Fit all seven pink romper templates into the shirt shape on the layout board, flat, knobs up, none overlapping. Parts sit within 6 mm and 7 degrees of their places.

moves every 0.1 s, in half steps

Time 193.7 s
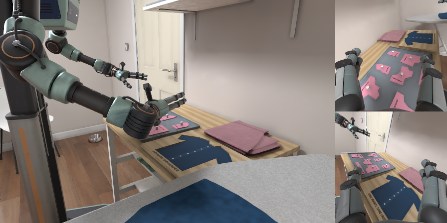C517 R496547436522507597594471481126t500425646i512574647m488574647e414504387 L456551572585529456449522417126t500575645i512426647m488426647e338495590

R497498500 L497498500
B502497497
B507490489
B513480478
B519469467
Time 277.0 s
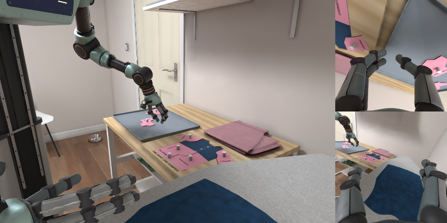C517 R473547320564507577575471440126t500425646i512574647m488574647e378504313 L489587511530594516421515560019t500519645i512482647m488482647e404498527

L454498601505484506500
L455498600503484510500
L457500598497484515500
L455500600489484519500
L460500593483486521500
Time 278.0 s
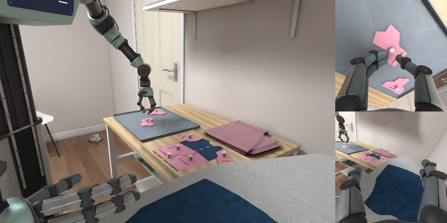C517 R473547320564507577575471440126t500425646i512574647m488574647e378504313 L469591556501600501408500538019t500519645i512482647m488482647e418472548

L494508505497498502500
hold
L500498500
hold
hold
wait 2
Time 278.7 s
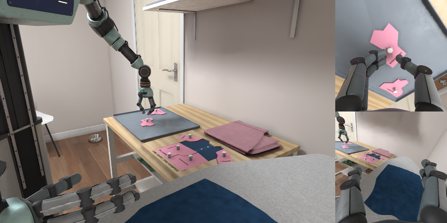C517 R473547320564507577575471440126t500425646i512574647m488574647e378504313 L469592557500600500407500538019t500519645i512482647m488482647e418474547

L498498497
hold
hold
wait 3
L500510500
L499522498502502499500
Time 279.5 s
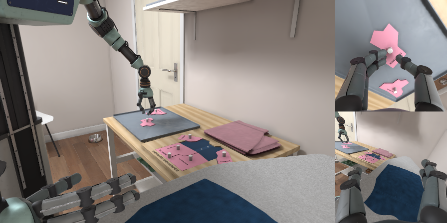C517 R473547320564507577575471440126t500425646i512574647m488574647e378504313 L469593557499600500407500538019t500519645i512482647m488482647e418475547

L500536497
L500540497
L499536498
L497528500
L499514498
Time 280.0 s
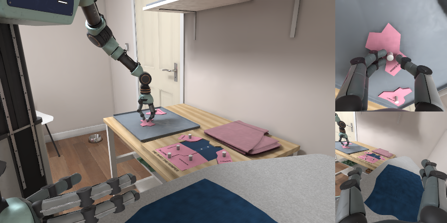C517 R473547320564507577575471440126t500425646i512574647m488574647e378504313 L469603557500600500408500538019t500519645i512482647m488482647e417486539

hold
hold
L498498501t500496500i500504500m500505500
Lt500495500i500505500m500506500
Lt500495500i500505500m500506500
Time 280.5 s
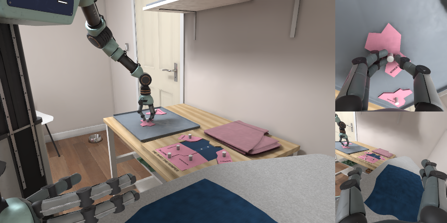C517 R473547320564507577575471440126t500425646i512574647m488574647e378504313 L469603557500600500408500538012t500515645i512486647m488486647e417487539

Lt500495500i500505500m500506500
Lt500495500i500505500m500506500
Lt500499500i500505500m500502499
Lt500501500i500503500
Lt500495498i500502499m500505498
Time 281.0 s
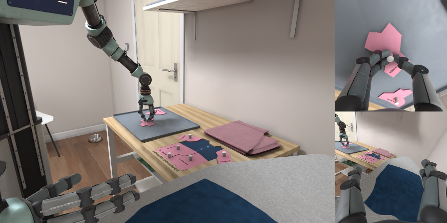C517 R473547320564507577575471440126t500425646i512574647m488574647e378504313 L469603557500600500408500538007t500514646i512491647m488489647e417487539

hold
L497492500
L498482501m500504499
L498466501i500502499
L499454498
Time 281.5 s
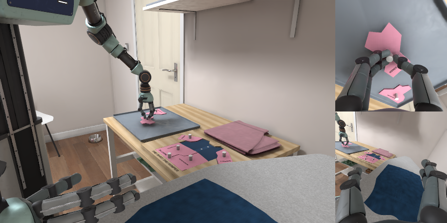C517 R473547320564507577575471440126t500425646i512574647m488574647e378504313 L469598557500600500408500538004t500511646i512490647m488490647e417483542

L499450498
L499456498
L499474498
L499490498
hold
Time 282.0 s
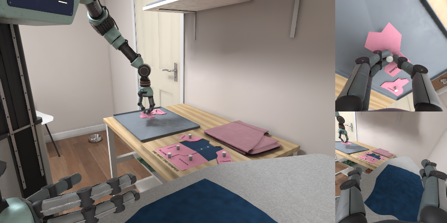C517 R473547320564507577575471440126t500425646i512574647m488574647e378504313 L469591556500600500408500538004t500511646i512490647m488490647e418472548

hold
hold
B502509500
B507523500
B511538500
B514547500
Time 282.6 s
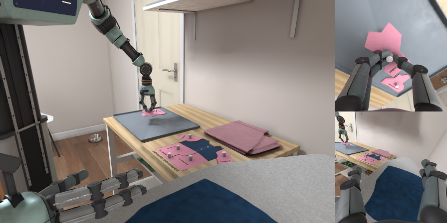C517 R476547325564506577575471440126t500425646i512574647m488574647e382504321 L472590562500600501408500539004t500511646i512490647m488490647e423472555

B515550499
L502504506 B514545499
B509532500
B504516500
hold
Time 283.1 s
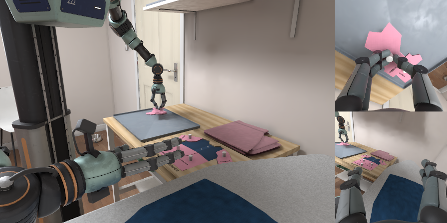C517 R489547347564508576575471440126t500425646i512574647m488574647e393504339 L485593584500600499408500538004t500511646i512490647m488490647e434471574

hold
hold
hold
hold
hold
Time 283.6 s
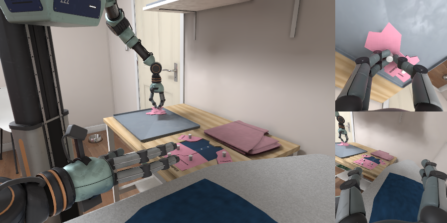C517 R487547344564507576575471440126t500425646i512574647m488574647e393504338 L484591581500600500408500539004t500511646i512490647m488490647e434472573

hold
hold
hold
L500494493500498500500
L504494489500494500500
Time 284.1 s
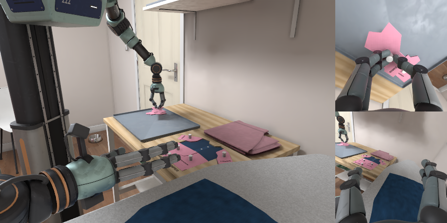C517 R488547345564507576575471440126t500425646i512574647m488574647e393504339 L484591581500600500408500538004t500511646i512490647m488490647e434472573

L514494472500488500500
L521494451500478500500
L531494426502468499500
L538496408503460500500
L542496400503456500500
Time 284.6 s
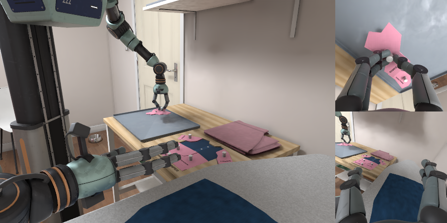C517 R488547345564507576575471440126t500425646i512574647m488574647e393504339 L491590566500600501401499516004t500511646i512490647m488490647e433477570

L543498399502456499500
L546498399502456499500
L546498399500456500500
L545498400500456500500
L542498400502454499500
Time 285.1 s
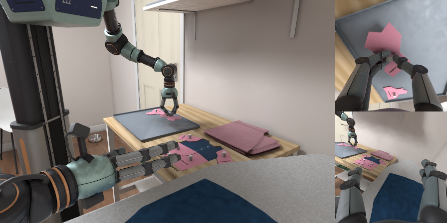C517 R488547345564507576575471440126t500425646i512574647m488574647e393504339 L503590539499600502403500475004t500511645i512490647m488490647e434498554

L542498400502454499500
L542498400502456499500
L543500399502456499500
L543500399502456499500
L543498399503456498500
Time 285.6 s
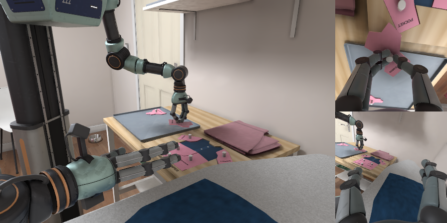C517 R488547345564507576575471440126t500425646i512574647m488574647e393504339 L515590512498600504422501437004t500511645i512490647m488490647e441514527

L543498399503456498500
L543498402502456499500
L543498404502458499500
L539498410502460499500
L534502419502464499500
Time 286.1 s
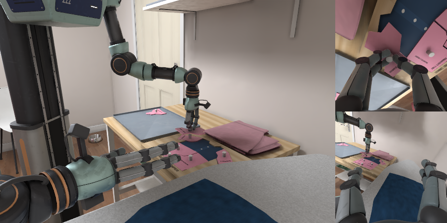C517 R488547345564507576575471440126t500425646i512574647m488574647e393504339 L527590485498600505452504412004t500511645i512490647m488490647e452518501

L525510441500472497500
L518520464500482497500
L508530484
L502536496
L497528502500500500500
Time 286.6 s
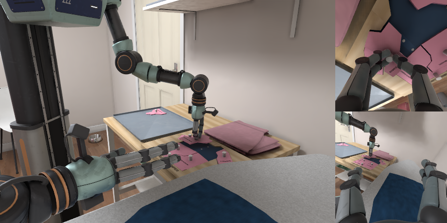C517 R488547345564507576575471440126t500425646i512574647m488574647e392504339 L532597475498600506466505406004t500511645i512491647m488490647e459516492

L498514504
hold
hold
hold
hold
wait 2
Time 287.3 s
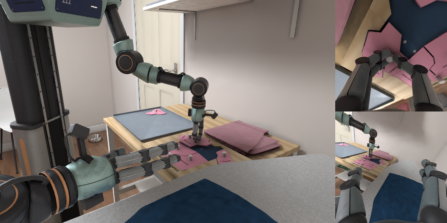C517 R488547345564507576575471440126t500425646i512574647m488574647e393504339 L531599475498600506466505406004t500511645i512491647m488490647e460516492

L501500504
hold
L500498503
hold
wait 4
L500502503499498498500
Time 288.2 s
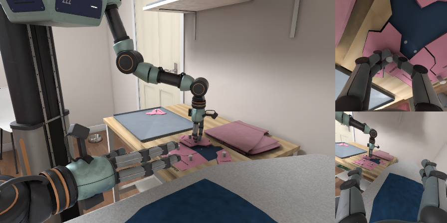C517 R488547345564507576575471440126t500425646i512574647m488574647e393504339 L532599476498600506466505406004t500511645i512491647m488490647e460516492

L500504503
L498506504
L500506503
L499508506500498500500
L500506507
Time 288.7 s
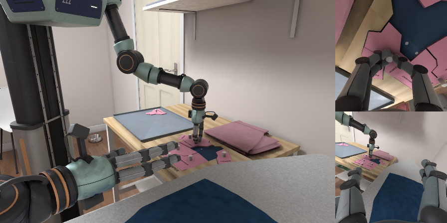C517 R488547345564507576575471440126t500425646i512574647m488574647e393504339 L532601476498600506467505406004t500511645i512491647m488490647e461515493

L499504506500498500500
Lt500497499
L498500501t500500499i500499499m500501498
L498502501t500504500i500495500m500496499
Lt500507500i500492500m500493499
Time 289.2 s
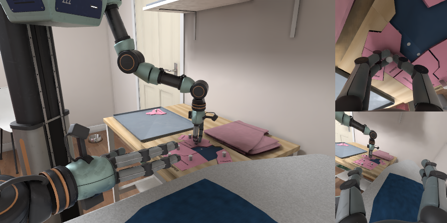C517 R488547345564507576575471440126t500425646i512574647m488574647e393504339 L532602477498600506468505405006t500512645i512489646m488489646e461515493

Lt500507500i500492500m500492500
Lt500506500i500495500
Lm500498500
Lt500503500
L497494502
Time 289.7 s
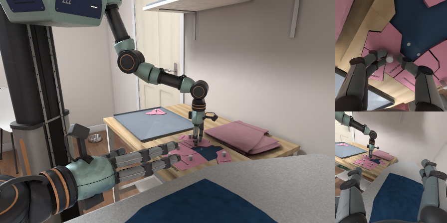C517 R488547345564507576575471440126t500425646i512574647m488574647e393504339 L532602477498600506468505405021t500520645i512482646m488482646e461515493

L497486502
L500472503t500499500
L499460506499500498500
L502452516499498498500t500498500
L506450531499494496500
